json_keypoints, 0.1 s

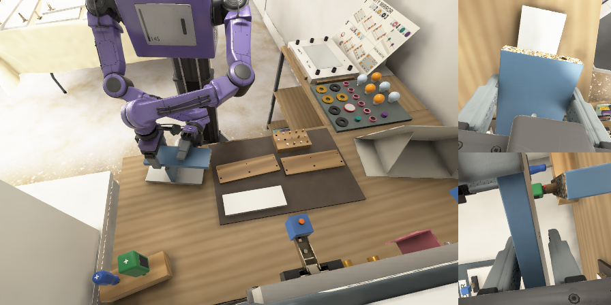R 554 86 147, 99 -14 0, 0 0 -100, 34. L 541 2 150, 0 0 -100, -100 1 0, 80. Base. Camera 953 288 799, -56 -5 -83, -6 100 -2
{"right": {"points": [435.0, 102.8, 146.6, 553.8, 86.1, 174.0, 553.9, 85.9, 119.7]}, "left": {"points": [540.6, 1.8, 270.1, 491.2, 2.1, 149.9, 590.8, 1.0, 150.2]}, "base": [0.0, 0.0, 0.000]}

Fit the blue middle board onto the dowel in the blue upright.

{"right": {"points": [434.7, 99.5, 146.5, 554.6, 94.3, 174.0, 554.7, 94.1, 119.7]}, "left": {"points": [540.5, 1.4, 270.8, 496.0, 2.1, 150.7, 585.6, 1.3, 150.9]}}
